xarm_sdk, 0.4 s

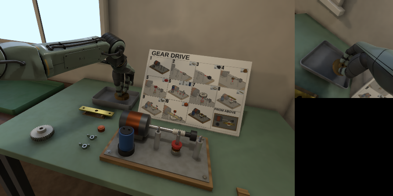R 681 -408 71, 0 0 -100, 96 -26 0, 18, tips 20 38 148, 31 75 150, 8 75 150, -13 51 68. Camera -3 -504 410, 88 -4 -47, -1 -100 7
arm.set_servo_cartesian([681.2, -408.1, 70.9, -179.8, 0.0, 74.8])
arm.set_gripper_position(132)
arm.move_thumb(19.6, 37.7, 148.4)
arm.move_index(30.6, 74.7, 149.6)
arm.move_middle(8.1, 74.8, 149.5)
arm.move_ring(-13.4, 51.3, 67.7)

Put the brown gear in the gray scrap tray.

arm.set_servo_cartesian([684.7, -407.8, 42.3, -179.9, 0.1, 74.8])
arm.set_gripper_position(32)
arm.move_thumb(19.6, 38.6, 147.9)
arm.move_index(30.6, 74.2, 149.1)
arm.move_middle(8.1, 74.3, 149.0)
arm.move_ring(-13.3, 50.5, 68.1)
